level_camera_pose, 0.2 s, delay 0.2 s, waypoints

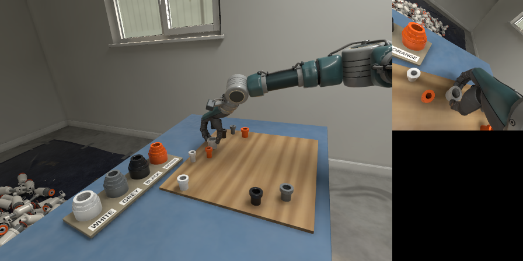R 31 360 741, 0 100 1, -68 0 74, 32, tips 15 23 124, 24 70 125, 6 71 125, -10 40 62, -21 40 56. Base. Camera 406, -3 40 92, 100 9 0
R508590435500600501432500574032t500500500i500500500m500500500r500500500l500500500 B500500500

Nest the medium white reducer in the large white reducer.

R505575433500600501432500574018t501512498i499493499m500494499r500500496l500500498 B499500500
